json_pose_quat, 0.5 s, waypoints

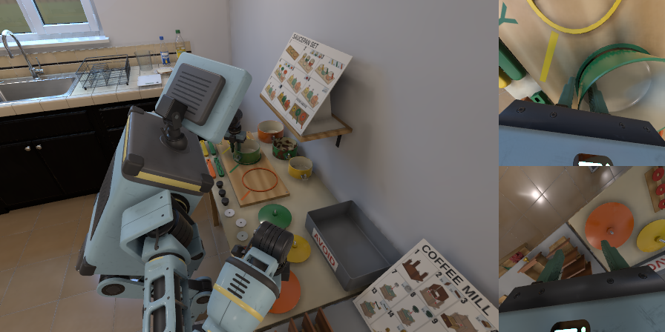R 299 -427 927, 0 0 -100, 41 91 0, 70. L 436 400 804, 0 1 -100, 78 -62 0, 25. Base. Camera 152 -728 1602, 24 75 -62, 95 -31 -1
{"right": {"position": [0.299, -0.427, 0.927], "rotation": [0.002, -0.210, -0.978, 0.002], "gripper": 0.070}, "left": {"position": [0.436, 0.400, 0.804], "rotation": [0.003, -0.901, -0.434, -0.001], "gripper": 0.025}, "base": [0.000, 0.000, 0.000]}

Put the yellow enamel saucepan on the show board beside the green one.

{"left": {"position": [0.436, 0.401, 0.820], "rotation": [0.000, -0.901, -0.435, -0.002], "gripper": 0.026}}
